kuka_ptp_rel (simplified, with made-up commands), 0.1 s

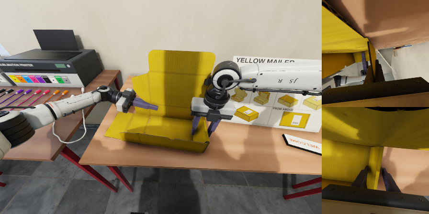R joints 109 39 -109 110 -78 79 -105, 424 -155 27, 0 0 -100, -13 -99 0, 51. L joints 73 36 -88 62 -14 69 -101, 536 43 66, -13 -98 -18, 99 -13 0, 3. Torso joints 239. Base. Camera 153 3 414, 74 3 -67, 4 -100 0

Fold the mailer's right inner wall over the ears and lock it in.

R: PTP_REL {A1 0.02, A2 0.06, A3 0.03, A4 0.14, A5 -0.01, A6 -0.04, A7 0.30}
R: GRIP(11.4)
L: PTP_REL {A1 0.02, A2 0.03, A3 -0.01, A4 0.08, A5 -0.01, A6 -0.05, A7 0.01}
L: GRIP(0.0)
